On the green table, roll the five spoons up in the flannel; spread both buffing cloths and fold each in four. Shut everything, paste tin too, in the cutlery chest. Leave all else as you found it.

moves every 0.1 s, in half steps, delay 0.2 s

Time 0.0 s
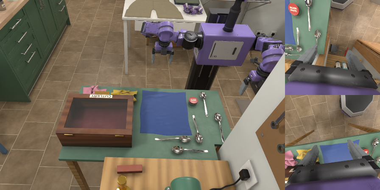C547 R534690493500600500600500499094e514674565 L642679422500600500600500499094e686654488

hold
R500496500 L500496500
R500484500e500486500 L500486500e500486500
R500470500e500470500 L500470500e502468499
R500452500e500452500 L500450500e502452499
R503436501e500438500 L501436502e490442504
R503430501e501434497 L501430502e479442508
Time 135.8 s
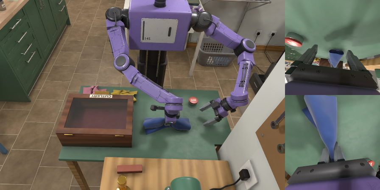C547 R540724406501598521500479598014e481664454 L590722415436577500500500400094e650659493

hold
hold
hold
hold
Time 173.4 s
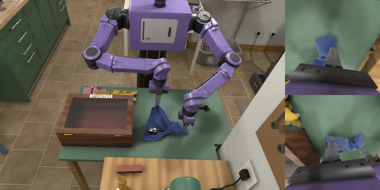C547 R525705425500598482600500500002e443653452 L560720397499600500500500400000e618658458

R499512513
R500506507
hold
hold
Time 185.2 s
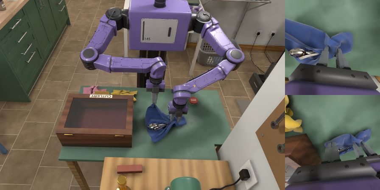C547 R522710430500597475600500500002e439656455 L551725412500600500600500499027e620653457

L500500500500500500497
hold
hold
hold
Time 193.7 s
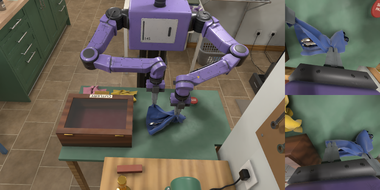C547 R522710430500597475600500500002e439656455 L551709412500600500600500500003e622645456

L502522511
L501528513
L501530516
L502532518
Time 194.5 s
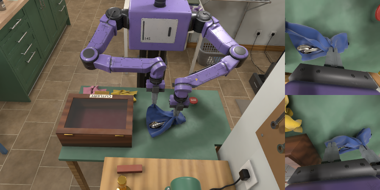C547 R522710430500597475600500500002e439656455 L552718416500600500600500500003e623649458

L502524518
L501520516
L501516513
hold
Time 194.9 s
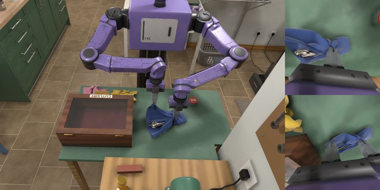C547 R522710430500597475600500500002e439656455 L552722419500600500600500500003e624651459

hold
hold
hold
L500500500500502500523
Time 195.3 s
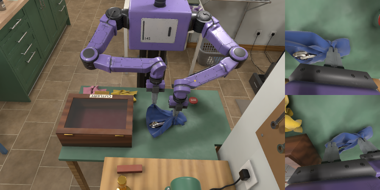C547 R522710430500597475600500500002e439656455 L552723420500600500600500500003e624651459

L503498501
L506492501500506500511
L512480497500510500500
L516470492500518500507e513492506
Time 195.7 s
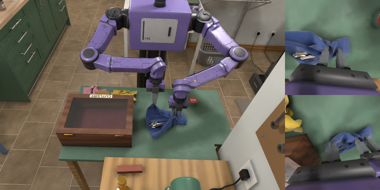C547 R522710430500597475600500500002e439656455 L552723420500600500600500499031e625651459

L525462484500522500500
L530460481502526499500
L534464479502530499500
L535472477500534500500
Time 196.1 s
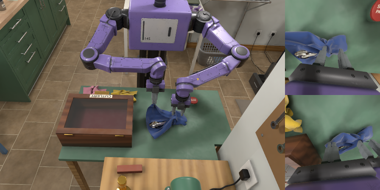C547 R522710430500597475600500500002e439656455 L556717418500600500599500488038e627649460

L535480477500540500500
L535484477500542500500e514502510
L535488480500540500500
L533492481499536498500
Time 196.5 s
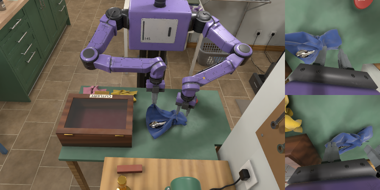C547 R522710430500597475600500500002e439656455 L561713414500600500595500468038e630648462

L528496484499530498500
L522496486499522498500
L513498491500514500500
hold
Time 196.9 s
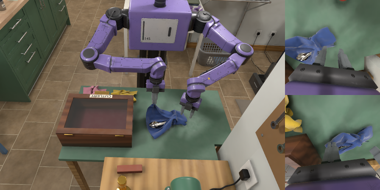C547 R522710430500597475600500500002e439656455 L566712412500600500588500452038e631648463

hold
hold
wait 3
L500500500500506500500
L502500499500514500500
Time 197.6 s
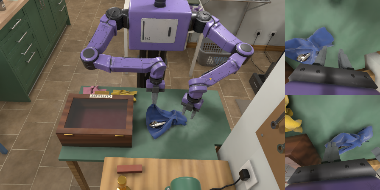C547 R522710430500597475600500500002e439656455 L567712411500600500586500449038e632648463

L501502497500524500500
L502504496500532500496e497508499
L501506494500538500500
L503508493500542500500
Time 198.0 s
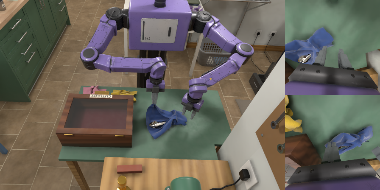C547 R522710430500597475600500500002e439656455 L567713411500600500581500441034e632648463

L503510493500544500500e496514500
L502512496500544500496e497516502
L502514496500544500500e497516502
L501516497500544500500e497516502
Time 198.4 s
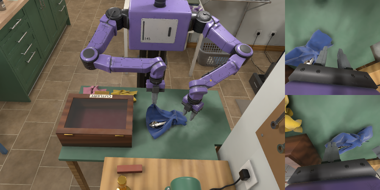C547 R522710430500597475600500500002e439656455 L567714410500600500565500424030e631650464

L502518496500544500500
L501520497500544500495
L501522497500544500500
L500524500500544500500
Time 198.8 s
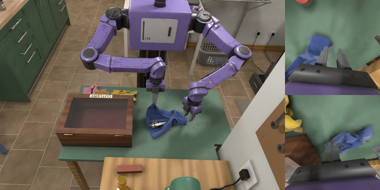C547 R522710430500597475600500500002e439656455 L568717409500600500544500410025e631652464

L500530500500542500500
L500536500500540500500e495522503
L500542500500532500500e493528504
L500544500500522500500
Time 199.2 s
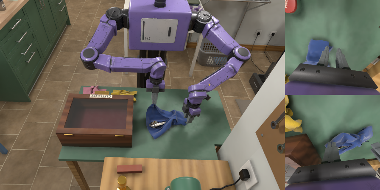C547 R522710430500597475600500500002e439656455 L568721409500600501522501402025e630655464

L500542500
L500538500497506499500
L500532500
L500524500
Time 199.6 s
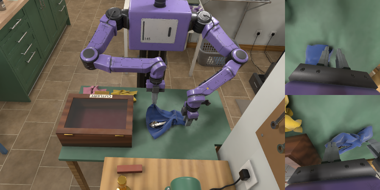C547 R522710430500597475600500500002e439656455 L568728409500600501512501401025e629658464

L500516500500500500500
hold
hold
hold
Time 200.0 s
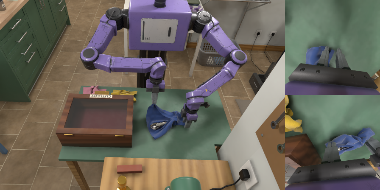C547 R522710430500597475600500500002e439656455 L568731409500600500512500401025e628659464

hold
L501502502500500500495
hold
hold
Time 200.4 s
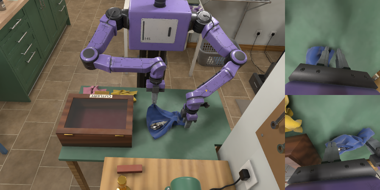C547 R522710430500597475600500500002e439656455 L568731409500600500512500401020e628659464

hold
L500502500500500500494
hold
L500500500500500500495
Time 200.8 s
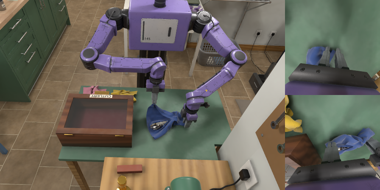C547 R522710430500597475600500500002e439656455 L568731409500600500512500401014e628659465

L500500500
L500500500500500500497
hold
L500500500500500500497
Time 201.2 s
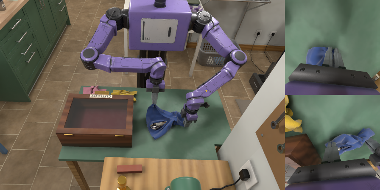C547 R522710430500597475600500500002e439656455 L568731409500600500512500401002e628659465

hold
hold
L500500500500500500504
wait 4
L500498500
L500494500
R498498501502500499500 L500488500
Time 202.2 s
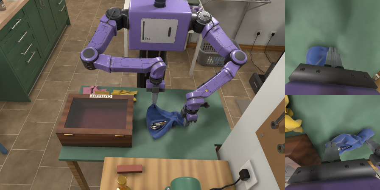C547 R522710430500597475600500500002e439656455 L568731409500600500512500401001e628659465

L501486502
L501484502
L499484503
R500498500503500501500 L499484503
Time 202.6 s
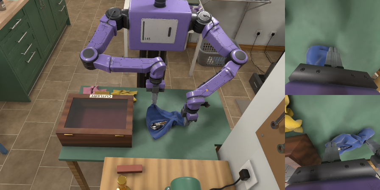C547 R522709430501597476600499500002e438656455 L568729409500600500512500401001e629658464

L500484504e505500504
R500498500 L502484503
R498498501 L502484503
L500484504
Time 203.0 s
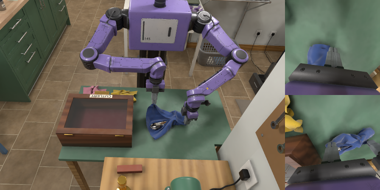C547 R522709430500597477600500500002e438656455 L568727410500600500512500401001e630658465

R498498501 L499484503
R498498501503500501500 L499484503
R498498501 L500486504
L500486504
